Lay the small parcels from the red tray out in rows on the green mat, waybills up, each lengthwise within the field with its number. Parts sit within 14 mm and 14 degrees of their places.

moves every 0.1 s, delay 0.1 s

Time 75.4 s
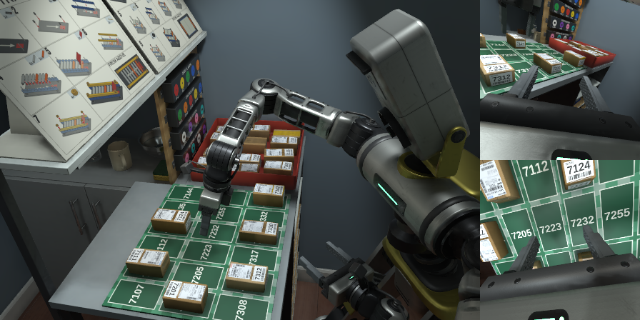C534 R472677441476597504520501598076e512616501 L536678410446500584584500554073e564657295

R514501554e534507542
R515501554500500499500
R515500554500500498500
R515501555
R514500554
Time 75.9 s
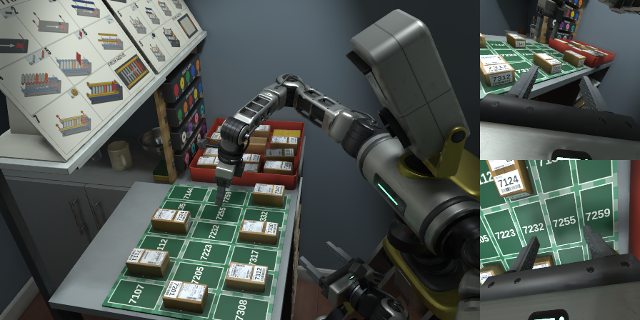C534 R480677470478598504520501598076e532623524 L536678410446500584584500554073e564657295

R514500554500500499500
R514501555
R514501555500500499500
R514500554
R514500554501499499500e536520506
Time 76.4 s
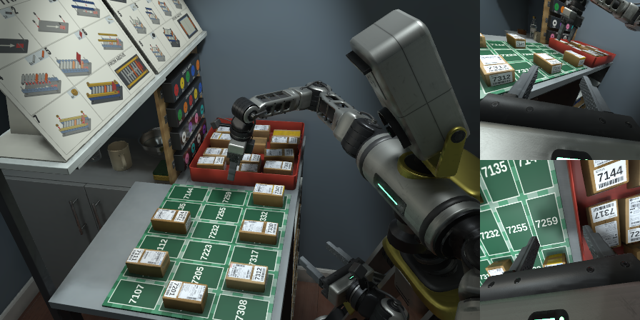C534 R488678500480598503520501598076e556634536 L536678410446500584584500554073e564657295

R515501555e533520503
R514501554500500499500e528517501
R514501554500500499500e525512500
R514500554e520510499
R514500554501500499500e516507499
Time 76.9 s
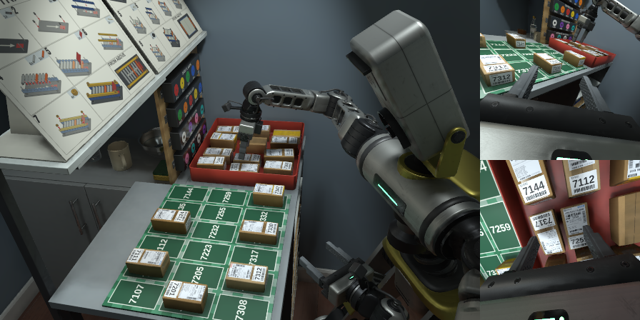C534 R496678529481598503519501598076e574644538 L536678410446500584584500554073e564657295

R514500554e511505499
R514501553500499499500e507503499
R513500548e505502499
R511500539e501500500
R506500523
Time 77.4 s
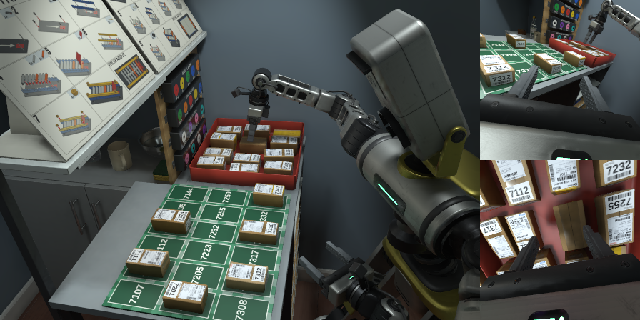C534 R504678557482598502518501598076e579646537 L536678410446500584584500554073e564657295

hold
hold
hold
hold
hold
R499513500
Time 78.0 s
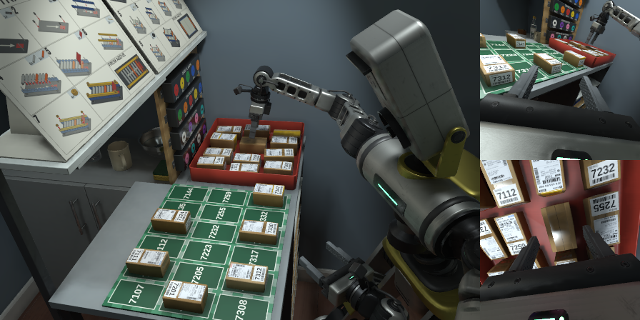C534 R505678560482598503518500598076e580646537 L536678410446500584584500554073e564657295

R498527500
R498534501
R498532500e503504499
R498521500e501505499
R499509500
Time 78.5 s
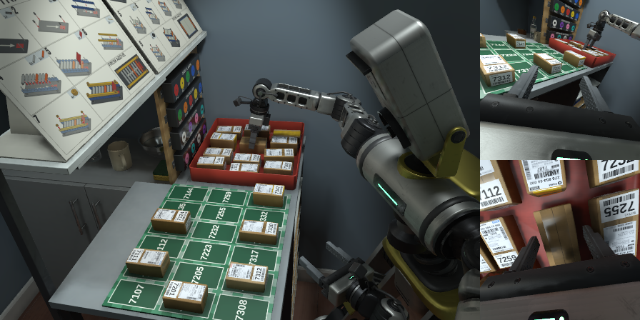C534 R504691560483598503518500598076e581647537 L536678410446500584584500554073e564657295

R500503500
hold
hold
R500499500500500499476
hold
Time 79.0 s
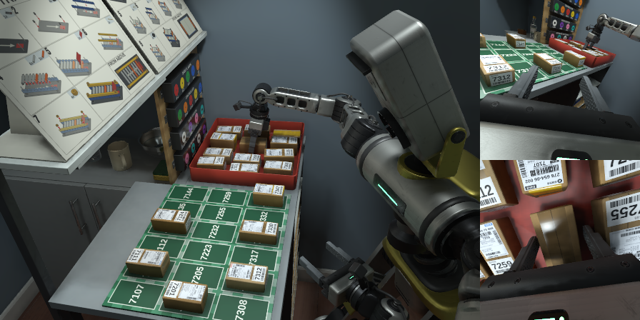C534 R504694560483598503518500598076e581648537 L536678410446500584584500554073e564657295

R500500500
hold
R500497500500500500493
R500482500500500500504
R500466500
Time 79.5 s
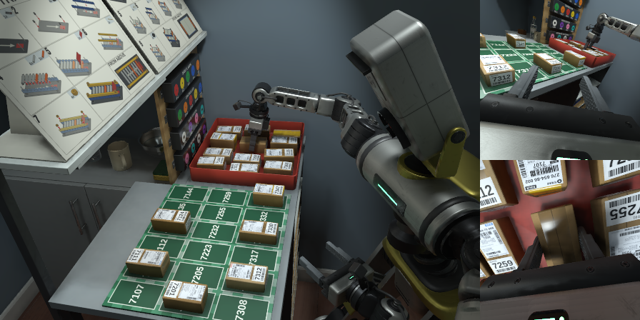C534 R504692561484599503518500598057e581648537 L536678410446500584584500554073e564657295

R500460499e493496501
R500463499e491496501
R499477499
hold
hold
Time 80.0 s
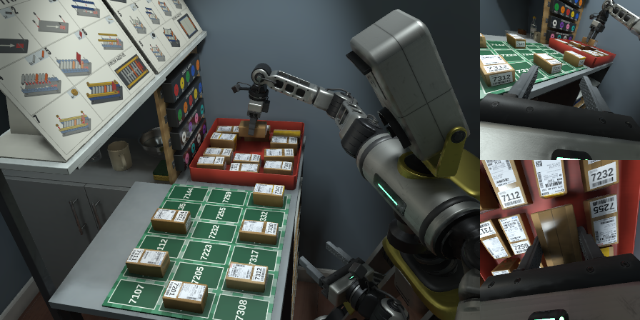C534 R504676560483599503518500598057e578645537 L536678410446500584584500554073e564657295

hold
R500497482500503500500
R500493463500506500500
R501491452500507500500
R501491447500508500500
R500490444500509500500e499488502
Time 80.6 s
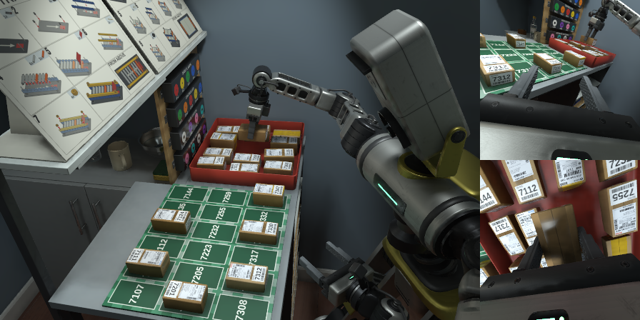C534 R504674547483598505525500597057e580645537 L536678410446500584584500554073e564657295

R500490443499509500500
R500490443499510500500
R500490444499510500500
R499490444499510499500
R500490444499510499500
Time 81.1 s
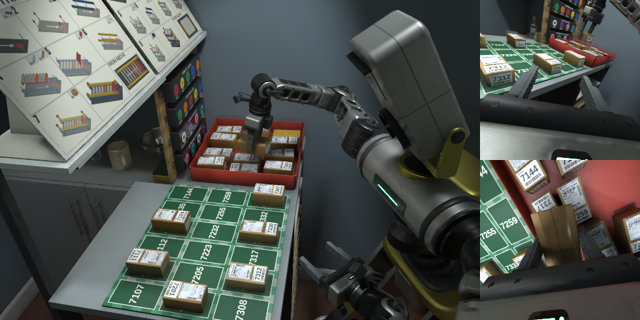C534 R503668517484598508542500591057e575640538 L536678410446500584584500554073e564657295

R500490443500510500500
R500490444500511500500 L498499502500500500507
R500490444499511500500 L488492510500498500500
R500491444499510500500e451478482 L478483519500496500500
R500491445500509500500e450474477 L473475525500494500500
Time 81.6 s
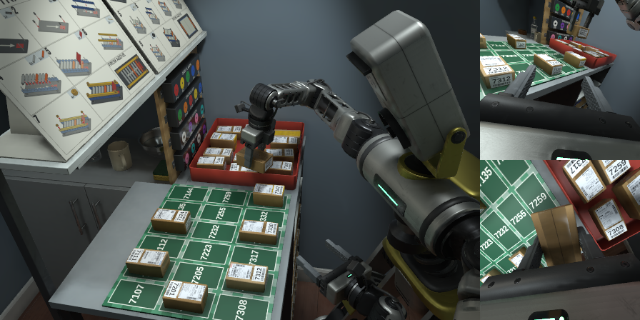C534 R503663487486598511559500581057e553631535 L534677412445500583583500555080e562657297

R499490444500510500500 L473469527500492500500
R499490444499510500500 L477465526500492500500
R500490445499508500500 L479464525499493500500e464479536
R501491451499505500500 L476470527499494500500e468478536
R500493459499503500500 L472479530500496500500e474482535
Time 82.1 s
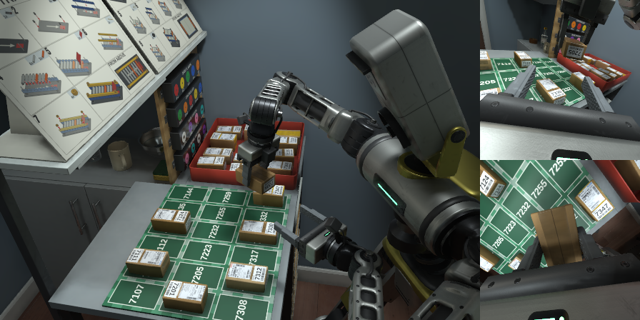C534 R503658457488598513571499570057e526618518 L521660426435500576576500565080e541651315

R499496476499502500500 L471489531
L473496528
R500499500 L483500518
L493501508
hold
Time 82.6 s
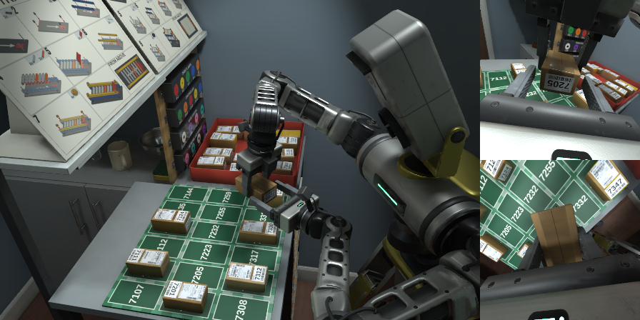C534 R503656445488598513574500568057e518613509 L508654441432500573573500568080e531645330

hold
L500500500500500500472
hold
hold
L501500500
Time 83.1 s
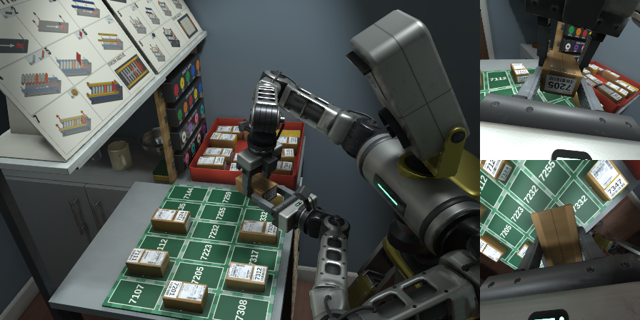C534 R503656446488598513574500568057e518613509 L507654441432500573573500568057e531646330

hold
L501500500500500500495
hold
hold
R500500500500500500538
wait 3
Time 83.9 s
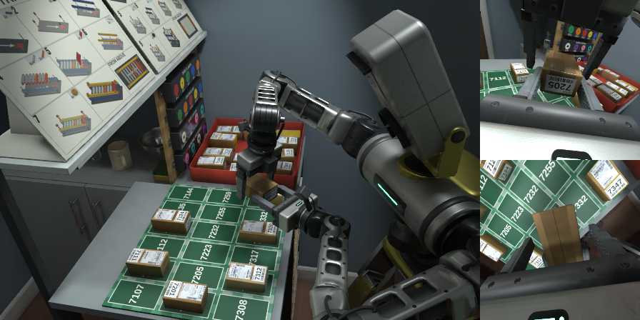C534 R503656445488598513573500568095e518613509 L507654441432500573573500568057e531646330

R500493500 L499500500506500494504
R501480499e504485498 L499500500517500483500
R501471498e507476497 L500499500527500472500
R501470498e509475497 L500499499534500465500
R501478499e507482497 L500500499537500461500
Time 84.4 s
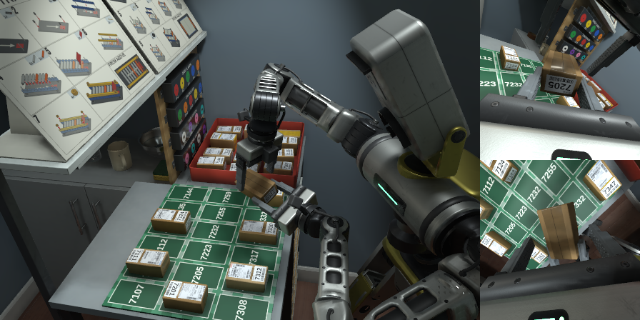C534 R503647445488598513573500568095e520608508 L507654441432500574567459562057e534654329

R501490500 L500501500538500460500
L500500500538500460500
L500500500538500460500
R500500500 L500499500538500461500
L500499500537500461500
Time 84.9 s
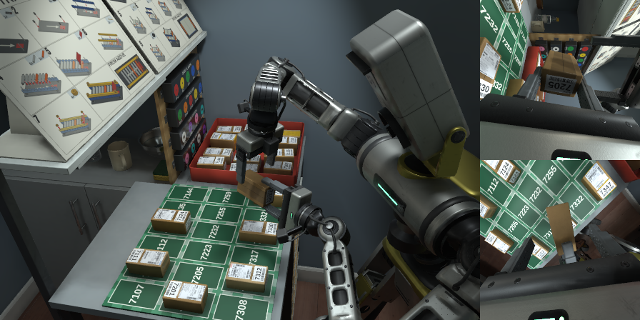C534 R503643445488598513573500568095e522603507 L507655441432500574508401507057e546679332

L500500500537500460500
L501500500538500460500
L501500501538500460500
L500499501538500460500
L500500500536499462500
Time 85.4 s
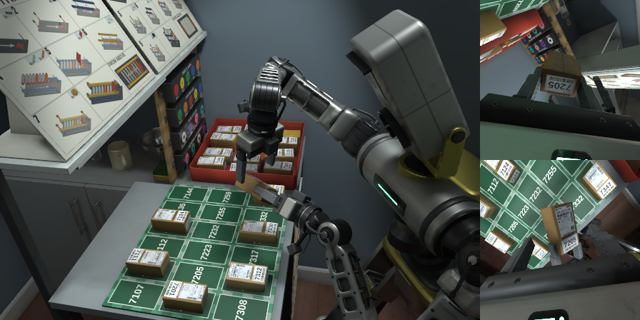C534 R503643445488598513573500568095e522603507 L507654441433500574440441446057e563697345

L500500500534499464500
L500500500525500474500e519507519
L500500500512500488500
hold
hold
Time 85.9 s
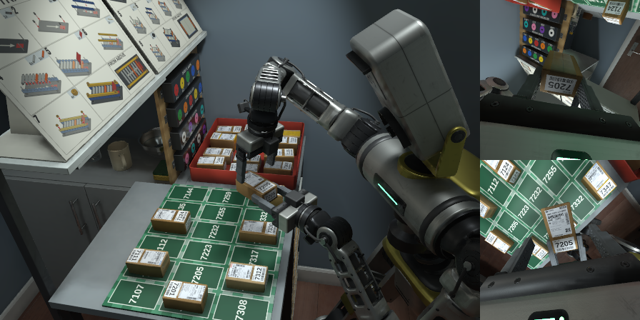C534 R503643445488598513573500568095e522603507 L507655441432500573427501432057e576704358

hold
hold
R499513501500500500481
R499526502
R498533502
R499531501
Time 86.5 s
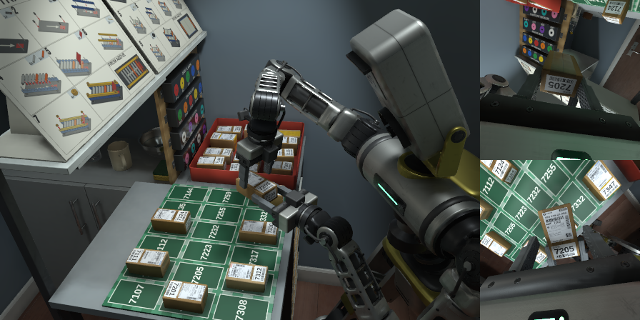C534 R503650445488598513573500568076e521606508 L507655441432500573427500432057e576704358

R500521501
R500509500
R499502500
hold
hold
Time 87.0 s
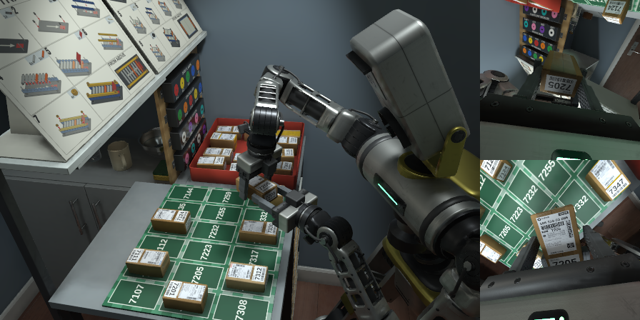C534 R503658446488598513573500568076e520610509 L507654441432500573427500432057e576704358

R500500500500500500476
hold
hold
hold
L501500500500501500519
R500499500500500500495
